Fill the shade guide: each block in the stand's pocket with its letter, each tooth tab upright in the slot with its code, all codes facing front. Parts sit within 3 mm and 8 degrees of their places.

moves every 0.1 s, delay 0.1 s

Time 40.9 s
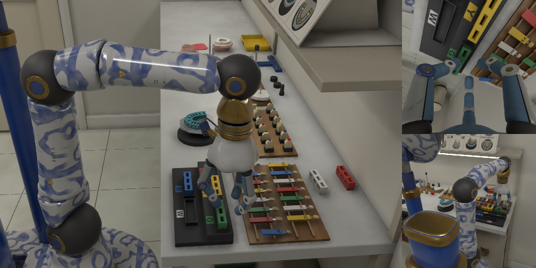C532 R518630408504600500600496508034t500475647i521513646m478513647e436576418

R552496533500498479500
R554498536500498478500
R554500536500498477500
R555503535501498478500
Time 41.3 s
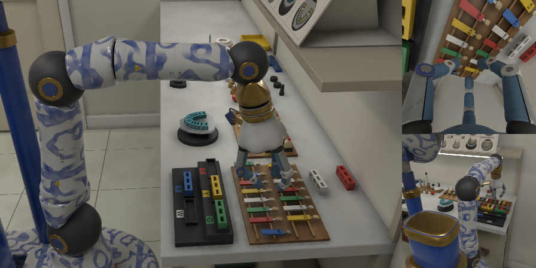C532 R541629422532595499594468510034t500475647i521513646m478513647e441576417

R555506533501498480500
R556510532501497483500
R554513530502497487500e539508490
R549514525503498494500
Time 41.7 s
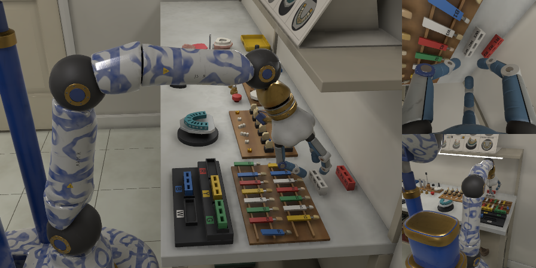C532 R565632435554584501583446513034t500475647i521513646m478513647e455578414

R541511518504499500500
R532509514504499503500
R522506508504499504500
R511503503
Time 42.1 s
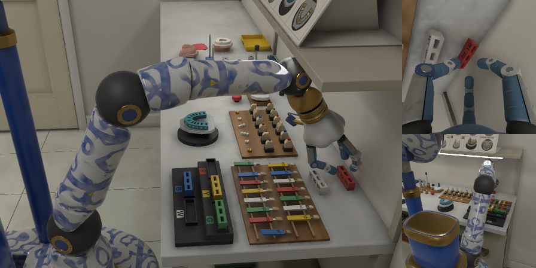C532 R580636442553585506584447511034t500475647i521513646m478513647e472585411

R503501501
hold
hold
R500503499499500503500
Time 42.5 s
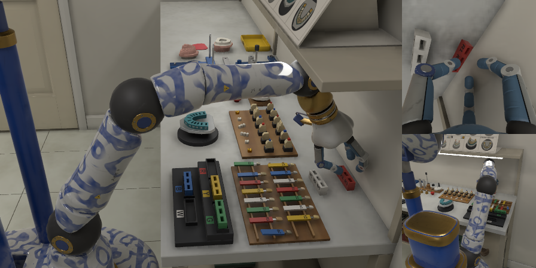C532 R582637443552585508585448511034t500475647i521513646m478513647e473585411

R500507499499500507500
R500509500499501510500
R500509500499501510500
R501507500498500508500
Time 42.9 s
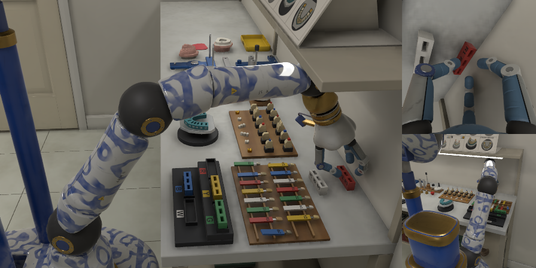C532 R582639443542590506590457511034t500475647i521513646m478513647e480589412

R501505500499500507500
R500504500499500506500
R501505500499500506500
R501504500499500505500
